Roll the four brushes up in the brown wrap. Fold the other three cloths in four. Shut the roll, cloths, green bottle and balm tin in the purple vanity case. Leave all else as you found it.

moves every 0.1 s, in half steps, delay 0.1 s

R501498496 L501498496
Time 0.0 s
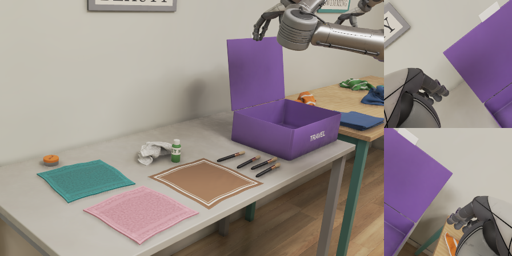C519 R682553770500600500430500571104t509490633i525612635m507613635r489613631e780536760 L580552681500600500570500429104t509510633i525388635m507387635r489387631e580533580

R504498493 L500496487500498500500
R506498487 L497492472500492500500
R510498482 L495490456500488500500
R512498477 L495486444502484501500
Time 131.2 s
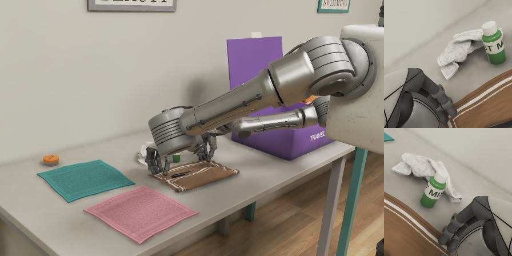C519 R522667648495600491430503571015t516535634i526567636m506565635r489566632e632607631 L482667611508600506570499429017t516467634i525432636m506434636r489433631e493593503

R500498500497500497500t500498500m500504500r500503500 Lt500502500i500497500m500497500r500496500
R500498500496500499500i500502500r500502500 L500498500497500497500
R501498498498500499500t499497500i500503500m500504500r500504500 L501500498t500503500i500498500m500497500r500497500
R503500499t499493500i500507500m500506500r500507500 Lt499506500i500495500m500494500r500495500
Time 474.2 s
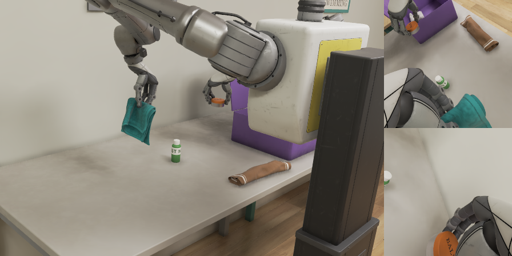C519 R539617683510592537404500527049t513519634i524584635m506585635r489579632e642538669 L468606611483595474433470432006t517458633i525436635m507436636r488439632e450509532

Rt499517497i500490499 Lt501483493 B487464500
Rt499517497 Lt501483493 B491476500
Rt499517497 Lt501483493 B496488500
Rt499517497 Lt501483493 B499494500
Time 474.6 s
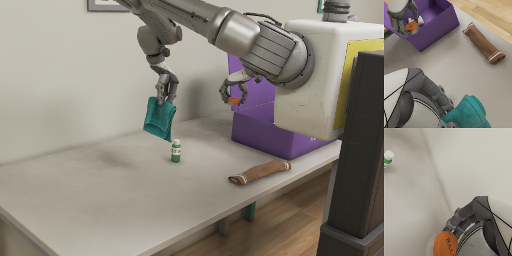C519 R552617690510592537404500527049t513519634i525584635m506585635r489579632e652538675 L481606617483595474433470432006t517458633i525436635m507436636r488439632e461510537

Rt499517497 Lt501483494 B500491500
Rt499517497 Lt501483494 B500483500
Rt499517497 L511496504500502500500t501483494 B500475500
Rt499517497i498489498 Lt501483493 B500467500
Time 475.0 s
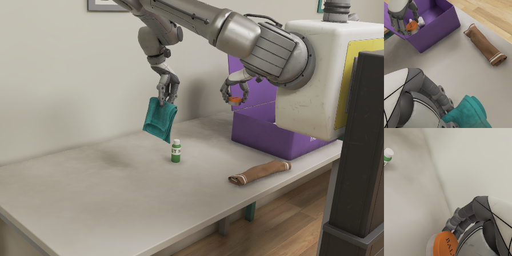C519 R554617692511592538404500527049t513519634i526584635m506585635r489579632e657538679 L483606620484595475433471432006t517458633i525436635m507436636r488439632e465510542

Rt499517497 L510496503t501483493 B500460500
Rt499517497 Lt501483493 B500454500
Rt499517497 Lt501483493 B500449500
Rt499517497 Lt501483493 B500444500
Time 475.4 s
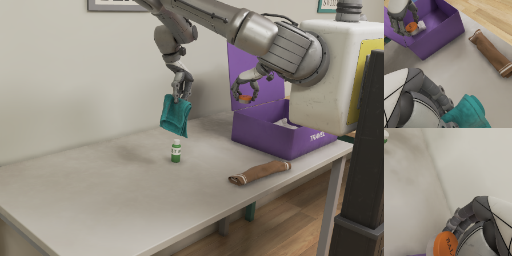C519 R567617705511592538404500527049t513519634i525584635m506585635r489579632e671538692 L496606633483595475432470432006t517458633i525436635m507436636r488439632e478510555

Rt499517497 Lt501483493 B500440500
Rt499517497 Lt501483493 B500437500
Rt499517497m501494499 Lt501483494 B500435500
Rt499517497 Lt501483494 B500433500
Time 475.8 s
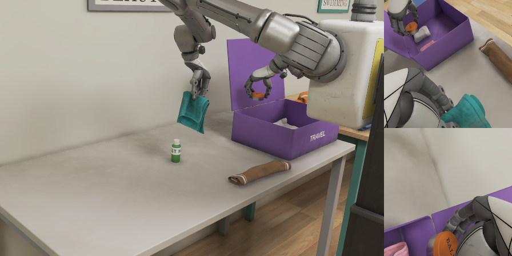C519 R585617724511592538404500527049t513519634i525584635m506585635r489579632e689538711 L514606651483595475432470432006t517458633i525436635m507436636r488439632e497510574

Rt499517497 Lt501483493 B500433500
Rt499517497 Lt501483493 B500433500
Rt499517497 Lt501483493 B500435500
Rt499517497 Lt501483493 B500437500
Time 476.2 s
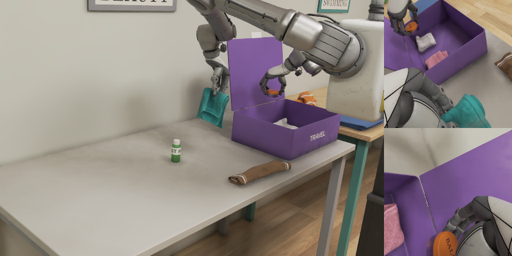C519 R605617744511592537404500527049t513519634i525584635m507585635r489579632e709538731 L534606672483595475433470432006t517458633i525436635m507436636r488439632e517510594

Rt499517497 Lt501483493 B500440500
Rt499517497 Lt501483493 B500444500
Rt499517497 Lt501483494 B500449500
Rt499517497 Lt501483494 B500455500
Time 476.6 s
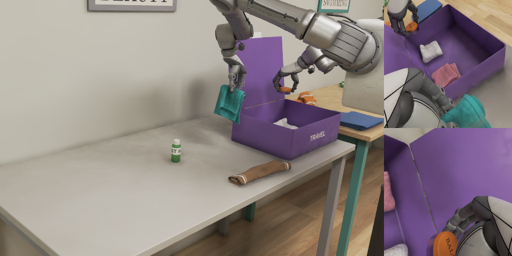C519 R623617762510592537404500527049t513519634i525584635m507585635r489579632e726538748 L552606689483595475433470432006t517458633i525436635m507436636r488439632e533510611

Rt499517497i499490499m500494499 Lt501483493 B500461500
Rt499517497 Lt501483493 B500468500
Rt498517497 Lt501483493 B500475500
Rt498517497 Lt501483493 B500482500
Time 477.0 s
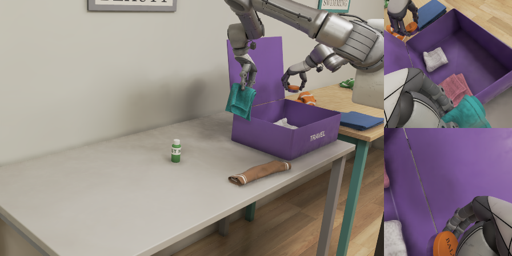C519 R634617773510592537404500527049t513519634i525584635m507585635r489579632e735538758 L563606701483595475433470432006t517458633i525436635m507436636r488439632e543510621

Rt498517497 Lt501483493 B500490500
Rt498517497 Lt501483493
Rt498517497 Lt501483493
Rt498517497 Lt501483494
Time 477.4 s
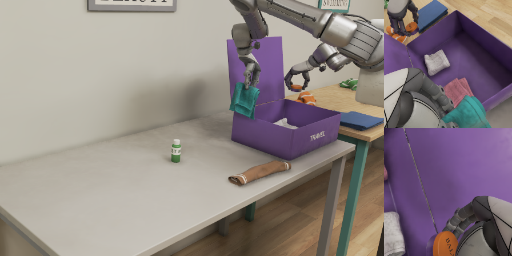C519 R636617775510592537404500527049t513519634i525584635m507585635r489579632e737538760 L565606703483595475433470432006t517458633i525436635m507436636r488439632e545510623

Rt498517497 Lt501483494
Rt498517497 Lt501483494
Rt498517497 Lt501483493
Rt499517497 Lt501483493
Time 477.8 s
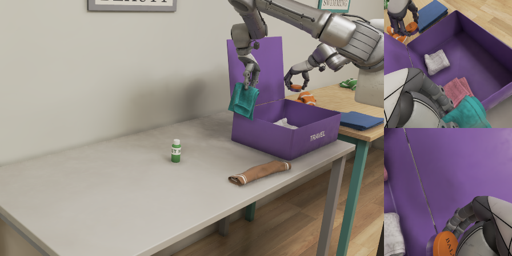C519 R636617775511592537404500527049t513519634i525584635m507585635r489579632e738538760 L565606703483595475433470432006t517458633i525436635m507436636r488439632e545510623

Rt499517497 Lt501483493
Rt499516497 Lt501483493
Rt499516497 Lt501483493
Rt499517497 Lt501483493
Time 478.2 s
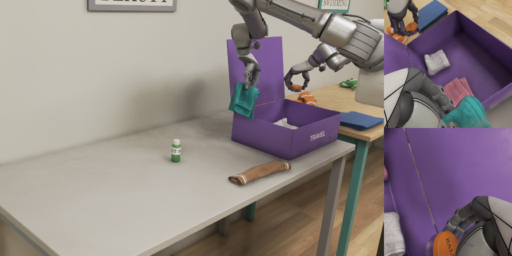C519 R636617775511592538404500527049t513519634i525584635m507585635r489579632e737538760 L565606703483595475433470432006t517458633i525436635m507436636r488439632e545510623

Rt499517497 Lt501483493
Rt499517497 Lt501483493
Rt499516497 Lt501483494
Rt499516497 L507496504t501483494
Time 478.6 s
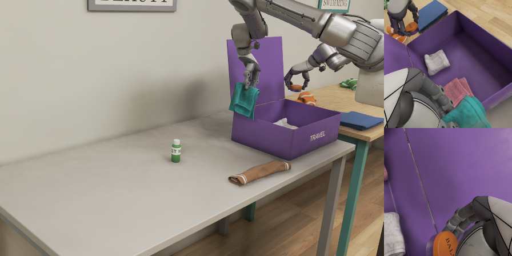C519 R636617775510592537404500527049t513519634i525584635m507585635r489579632e738538760 L565606703483595475433470432006t517458633i525436635m507436636r488439632e545510623

Rt499517497 L515494513t501483493
Rt499517497 L524494524t501483493
Rt499517497 L528494530499502502500t501483493
Rt499516497 L531496533t501483493
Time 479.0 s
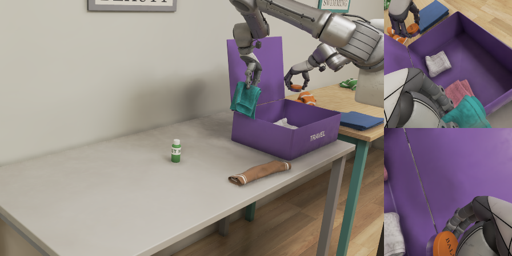C519 R636617775511592538404500527049t513519634i525584635m507585635r489579632e738538760 L569605707483595475432470433006t517458633i525436635m507436636r488440632e548510628

Rt499516497 L533496536t501483493e525502546
Rt499517497 L534498536499500502500t501483493e528506551
Rt499517497 L534502538t501483493e528512551
Rt499517497 L536514539497500503500t501483493
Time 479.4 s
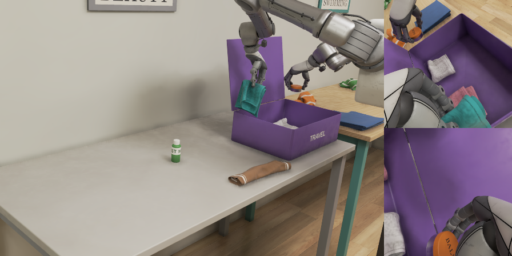C519 R636617775511592538404500527049t513519634i525584635m507585635r489579632e737538760 L576605715482595473433468433006t517458633i525436635m507436636r488440632e553510637

Rt499516497 L535524541496502505500t501483493i498513496
Rt499516497 L526532530494502506500t501483493
Rt499517497 L516534516496500507500t501482493
Rt499517497 L507540504496500505500t502482493
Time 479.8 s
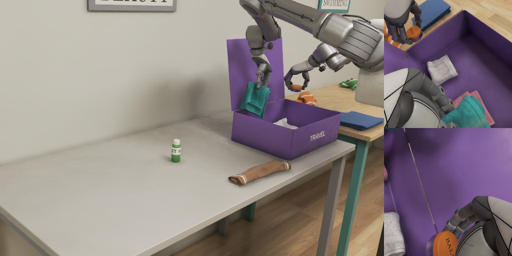C519 R636617775511592537404500527049t513519634i525584635m507585635r489579632e737538760 L582611723478593470434463435006t517459633i524437636m507436635r488440632e559515647

Rt499517497 L501546496497500503500t502482493e513530525
Rt499516497 L498550493497500503500t502481493
Rt499516497 L499552496499500504500t502481493
Rt499516497 L499552496499500504500t502481493
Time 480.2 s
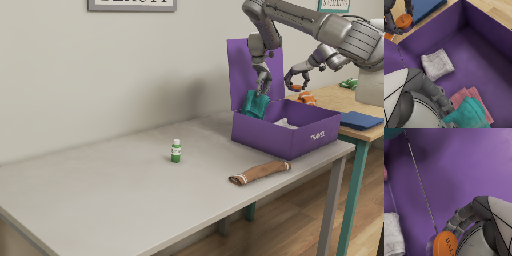C519 R636617775511592538404500527049t513519634i525584635m507585635r489579632e737538760 L582621723476591467435459436006t517459633i524437636m507436635r488440632e561521651

Rt499517497 L499548496499500504500t502481493m499508497
Rt499517497 L500540494t502481493
Rt499516497 L499530496499502502500t502481493r500503499e510526516
Rt499516497 L499516496t502481493i499513495
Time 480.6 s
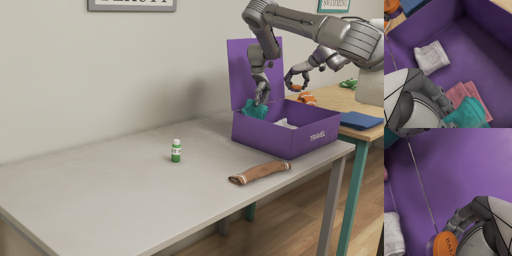C519 R636617775511592537404500527049t513519634i525584635m507585635r489579632e737538760 L582631723474590466436457436006t517459634i524437636m506437636r488440632e562527654

Rt499516497 Lt502481492
Rt499517497 Lt502481492
Rt499517497m499494499 Lt502481493
Rt499516497 Lt502481493
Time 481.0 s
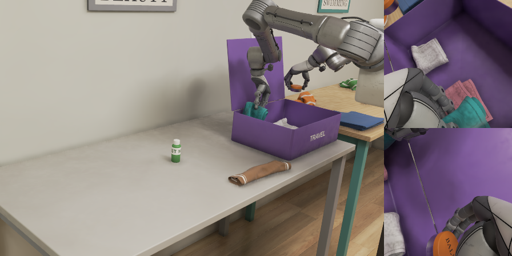C519 R636617775511592537404500527049t513519634i525584635m507585635r489579632e737538760 L582632723473590466436457437006t517459634i525437635m506437636r488440632e563527654

Rt499516497 Lt502481493
Rt499516497 Lt502481493
Rt499516497 Lt502481493
Rt498516497 Lt502481493
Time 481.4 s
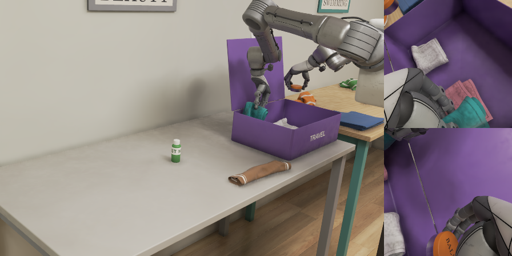C519 R636617775511592537404500527049t513519634i525584635m506585635r489579632e737538760 L582632723473590466436457437006t517459634i525437636m506437636r488440632e563527654

Rt498516497 Lt502481493
Rt498516497 Lt502481493
Rt498516497 Lt502481493
Rt498516497 Lt502481493
Rt498516497 Lt502481493
Rt498516497 Lt502481492
Rt498516497 L501500496499500502500t502481492
Rt498516497m501494499 L503506499497500501500t502481493
Rt498516497 L506512502497500501500t502481493
Rt498516497 L507518504497500503500t502480493
Rt498516497m500494499 L507520504496500505500t502480493
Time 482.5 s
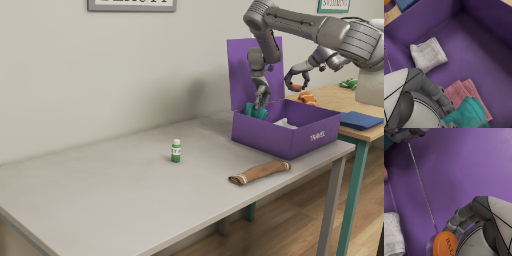C519 R636617775511592537404500527049t513519634i525584635m507585636r489579632e737538760 L582634724473589464436455437006t517459634i525437635m506437636r488440632e565529656

Rt498516497 L511522506t502480492
Rt498516497 L510520508499500504500t502480492r501503499
Rt498516497 L513520506499500504500t502480492
Rt498516497 L512520508497500503500t502480492
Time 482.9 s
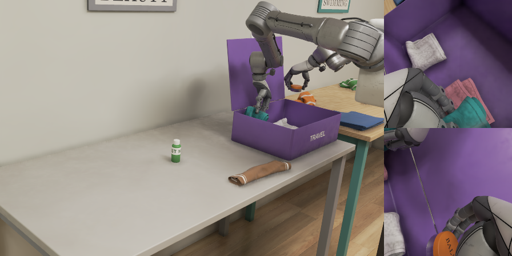C519 R636617775511592537404500527049t513519634i525584635m507585636r489579632e737538760 L584639726470588462438452438005t517459634i525437636m506437636r489440632e568533660

Rt498516497 L513522511t502480492
Rt498516497 L515522511499500502500t502480492
Rt498516497 L517522512499500502500t502480492e529528522
Rt498516497 L515522511499500502500t502480492
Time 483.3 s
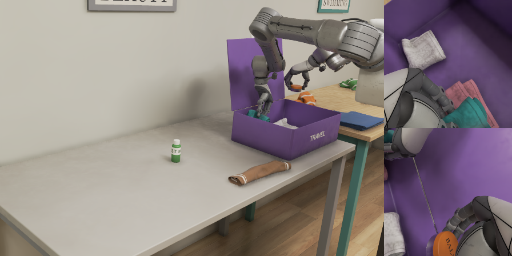C519 R636617775511592537404500527049t513519634i525584635m507585636r489579632e737538760 L587644728469586460438450439005t517459634i525437635m506437636r489441632e573539664

Rt498516497 L515520511499502502500t502480492
Rt498516497 L515522511499502502500t502480492
Rt498516497 L515522511499500502500t502480492
Rt498516497 L516524509t502480492
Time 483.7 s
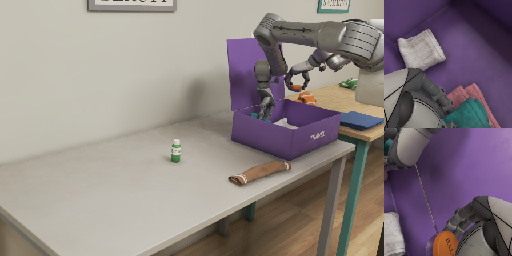C519 R636617775511592538404500527049t513519634i525584635m507585636r489579632e737538760 L590649731468586460439449440005t517459634i525437635m506437636r489441632e578545667

Rt498516497 L513522511t502480492
Rt498516497 L513520511t502480492
Rt498516497 L512520508t502480492
Rt498516497 L511520506t502480492
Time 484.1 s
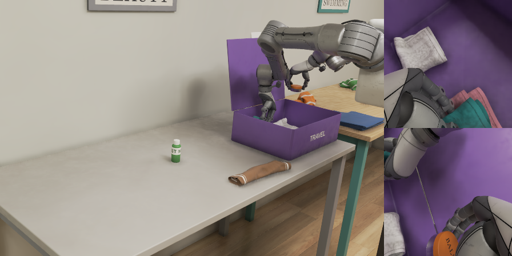C519 R636617775511592538404500527049t513519634i525584635m507585636r489579632e737538760 L593654734468585459439448440005t517459634i525437635m506437636r489441632e582551669

Rt498516497 L510520503t502480492
Rt498516497 L508518502t502480492
Rt498516497 L506514502t502480492
Rt498516497 L504510499t502480492
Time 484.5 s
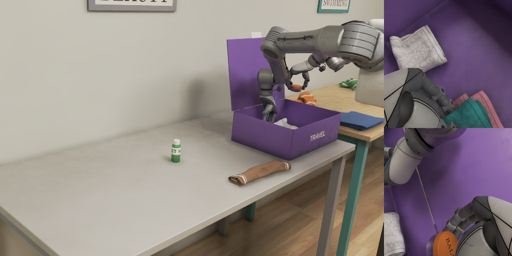C519 R636617775511592537404500527049t513519634i525584635m507585636r489579632e737538760 L595659736468585459439448440005t517459634i525437635m506437636r489441632e585556670

Rt498516497 Lt502480492
Rt498516497 Lt502480492
Rt498516497 L499498496t502480492
Rt497516497 Lt502480492
Rt497516497i500490498 Lt502480492
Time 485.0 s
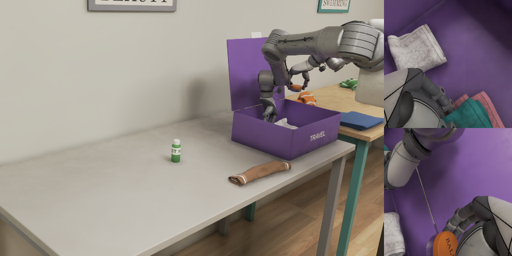C519 R636617775511592537404500527049t513519634i525584635m507585636r489579632e737538760 L595660736467585459439448440005t517459634i525437636m506437636r489441632e586556670

Rt497516497 Lt502480492
Rt497516497 Lt502480492
Rt498516497 Lt502480492
Rt498516497 Lt502481493
Rt498516497i498490499 Lt502482493i498512496
Rt498516497 L501496498t502483493
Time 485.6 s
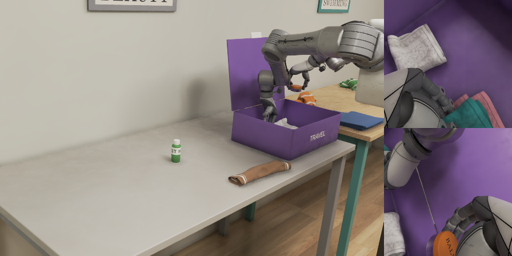C519 R636617775511592537404500527049t513519634i526584635m507585636r489579632e737538760 L595660736467585459439448440005t517459634i525437636m506437636r489441632e586556670

Rt498516497 L503496499t501488496i499509497m500506498r500501499
Rt498516497 L504496499t500498499i500502499m500501499r500497499
Rt498516497 L504496499t499504500i500499499m500499499r500494499
Rt498516497 L504496499503500499500m500499499
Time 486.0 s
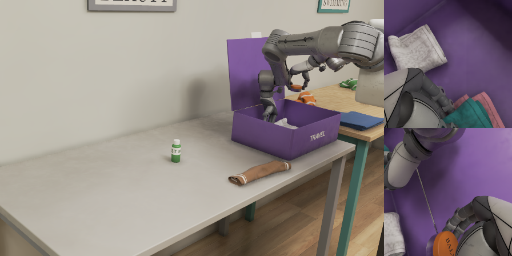C519 R636617775511592537404500527049t513519634i525584635m507585636r489579632e737538760 L595660737467585459439448440008t517461634i525436636m506436636r489439631e586557670

Rt498516497 L504494499t499505500i500496500m500497499r500493500e507504504
Rt498516497 L503494499503500499500i500497500r500497500e509500505
Rt498516497 L504494499t499506500i500495500m500495500r500495500
Rt498516497 L506496500503500497500t500502500i500498500m500498500r500499500
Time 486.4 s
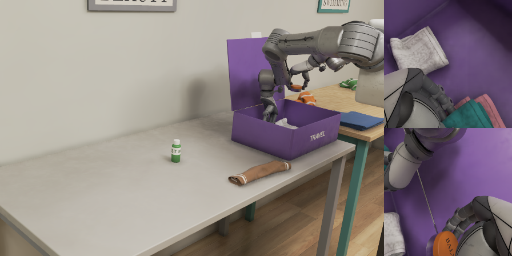C519 R636617775511592538404500527049t513519634i525584635m507585636r489579632e737538760 L596659737468586460439449439017t516467634i525433635m506433635r489432631e587555670

Rt498516497 L506496502t499504500i500496500m500495500r500496500
Rt498516497 L506496502t500501500i500498500m500498500
Rt498516497 L508494502503500497500t499505500i500495500m500495500r500494500
Rt498516497 L510494503t500502500i500498500m500498500r500498500
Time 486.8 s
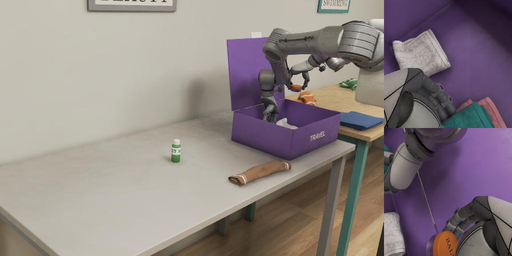C519 R636617775511592537404500527049t513519634i525584635m507585636r489579632e737538760 L598659739470587462438452438026t515471634i525428635m506428635r489427631e587556670

Rt498516497 L509494505503500497500t499505500i500495500m500495500r500496500
Rt498516497 L510494503503500497500t500501500i500498500m500498500r500499500
Rt498516497 L506494502506500496500t499504500i500495500m500496500r500495500
Rt498516497 L503490499506500496500t500502500i500498500m500499500r500498500
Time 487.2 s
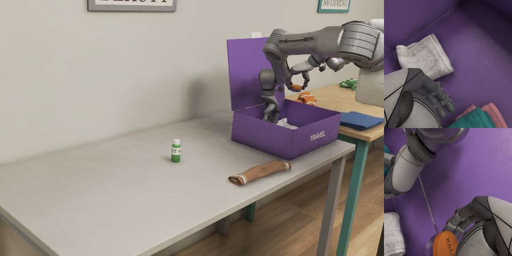C519 R636617775510592537404500527049t513519634i525584635m507585636r489579632e737538760 L599658740472589464437454438033t515474634i525424635m506424635r489424631e586556670

Rt498516497 L500480494509500492500t499505500i500496500m500495500r500495500
Rt498516497 L497466491512500489500t500502500i500499500m500498500r500499500
Rt498516497 L494454487513500487500t499505500i500496500m500495500r500496500
Rt498516497 L492446485513500487500r500497500e453462476
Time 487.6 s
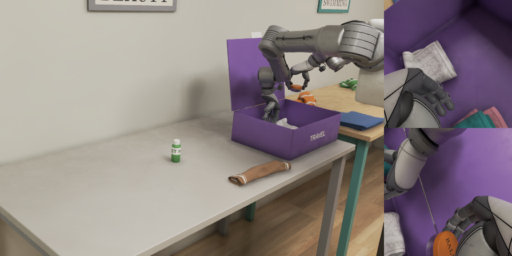C519 R636617775510592537404500527049t513519634i525584635m507585636r489579632e737538760 L599654740477593470434463435041t514478634i525421635m506420635r489420631e578550666

Rt498516497 L492448485510500489500i500497500e461462477
Rt498516497 L493454483507500492500
Rt498516497 L492458479
Rt498516497 L487460475501500496500
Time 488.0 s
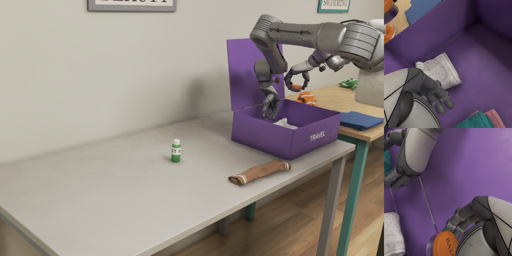C519 R636617775510592537404500527049t513519634i525584635m507585636r489579632e737538760 L597643737484596476432472433047t513481634i525417635m506417635r489417631e570540661

Rt498516497 L485462470501500496500
Rt498516497 L483464467
Rt498516497 L484464465503500499500
Rt498516497 L486466466e476472476
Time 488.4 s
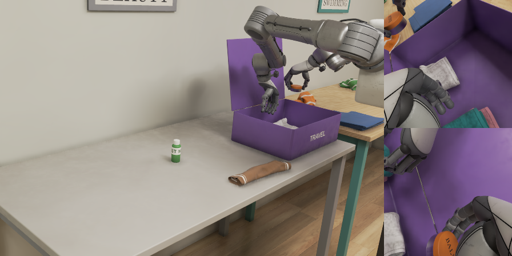C519 R636617775510592537404500527049t513519634i525584635m507585636r489579632e737538760 L594635731485596478431474432047t513481634i525417635m506417635r489417631e563533655

Rt498516497 L485472468501500498500e480476477
Rt498516497 L488476473
Rt498516497 L489482475
Rt498516497 L492486480
